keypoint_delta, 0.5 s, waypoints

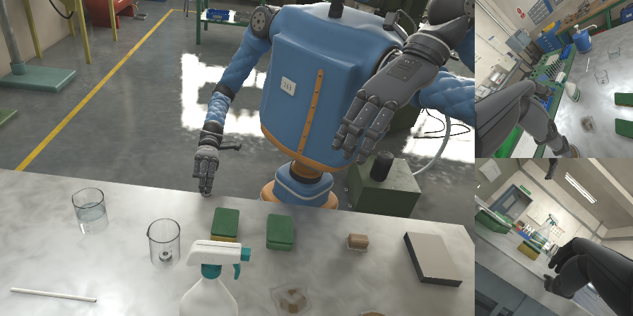R -32 677 769, -6 69 -72, -6 -72 -69, 21, tips 17 27 123, 25 65 125, 6 65 125, -13 40 66. L 237 299 495, 0 100 0, 77 0 64, 96, tips 17 13 122, 29 -106 123, 6 -107 125, -18 -107 121. Camera 698, 5 59 81, 100 -8 0

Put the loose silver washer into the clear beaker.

R500501500499488490501510511t500507500i499490500m500490500r500500500 L500500500
